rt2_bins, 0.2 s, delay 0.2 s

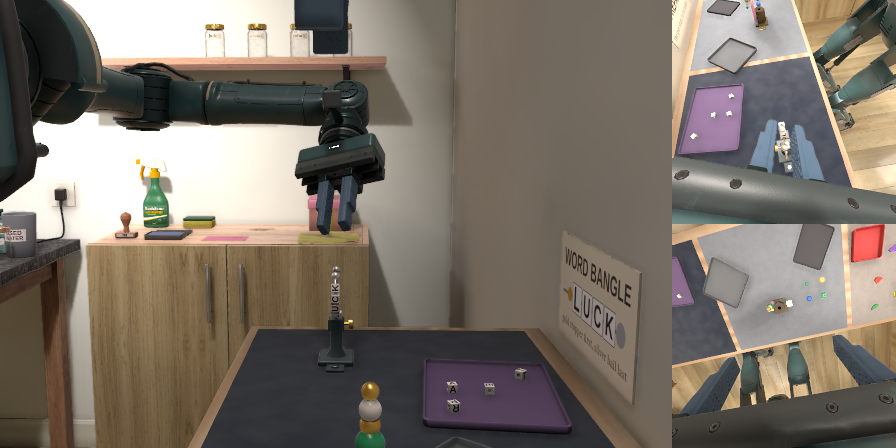R 391 -144 1059, 0 0 -100, 0 -100 0, 110. L 375 370 882, -7 -72 -69, -93 30 -22, 18. Base. Camera 410 -530 1008, -3 99 -14, 100 3 0

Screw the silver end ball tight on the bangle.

0 128 128 128 128 128 128 0 128 128 129 128 128 128 213 128 128 128
